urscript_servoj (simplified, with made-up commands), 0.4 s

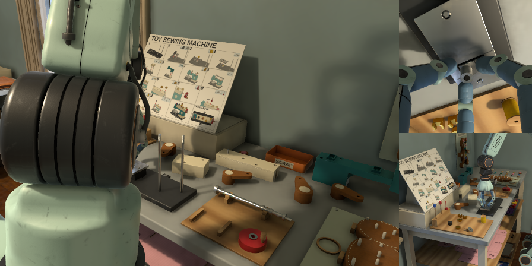R joints -42 32 112 -6 30 -78, 315 326 50, -2 4 -100, -58 81 5, 24, tips 0 -19 146, 18 11 146, -18 10 147. Torso joints 271. Base. Camera -208 -283 435, 76 53 -37, 58 -81 5
servoj([-0.7412, 0.5569, 1.9477, -0.1039, 0.5180, -1.3633])
rq_move(211)
set_thumb([0.000, -0.019, 0.146])
set_index([0.018, 0.011, 0.146])
set_middle([-0.018, 0.010, 0.147])
set_torso([0.271])
set_base([0.000, 0.000, 0.0000])

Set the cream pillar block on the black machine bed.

servoj([-0.7439, 0.5277, 1.9471, -0.0996, 0.5476, -1.3659])
rq_move(212)
set_middle([-0.018, 0.010, 0.146])
